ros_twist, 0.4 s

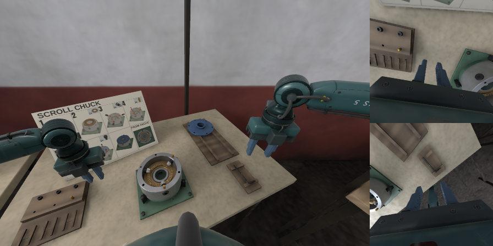R 391 -232 202, 0 0 -100, -10 -100 0, 46. L 349 324 101, 1 -1 -100, 39 -92 1, 24. Base. Camera 116 2 522, 80 2 -60, 2 -100 0

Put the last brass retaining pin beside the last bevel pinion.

right_twist: {linear: {x: 0.000, y: 0.000, z: 0.000}, angular: {x: 0.00, y: 0.00, z: 0.00}}
right_gripper: {position: 0.046}
left_twist: {linear: {x: -0.073, y: 0.190, z: -0.085}, angular: {x: 0.00, y: 0.01, z: 0.00}}
left_gripper: {position: 0.028}
cmd_vel: {linear: {x: 0.000, y: 0.000}, angular: {z: 0.000}}
